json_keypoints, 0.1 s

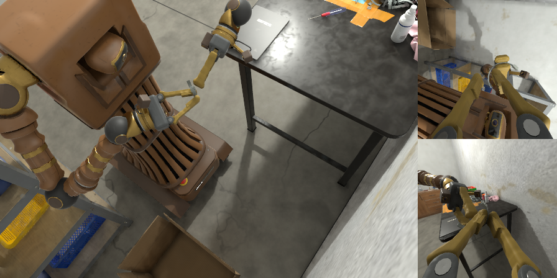R 400 49 990, 49 87 -2, 81 -46 -37, 2. L 376 101 975, 4 -95 -31, 42 -26 87, 19. Camera 791 -197 1681, -37 23 -90, 78 60 -17
{"right": {"points": [341.1, -55.7, 992.6, 390.6, 54.2, 994.5, 408.4, 44.1, 986.5]}, "left": {"points": [371.0, 215.1, 1012.0, 384.6, 96.0, 991.9, 368.3, 106.1, 958.4]}}

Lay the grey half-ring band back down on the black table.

{"right": {"points": [341.0, -55.6, 993.0, 392.0, 53.4, 995.0, 408.1, 44.2, 987.6]}, "left": {"points": [367.9, 213.5, 1009.2, 382.1, 94.3, 990.7, 365.8, 103.8, 957.0]}}
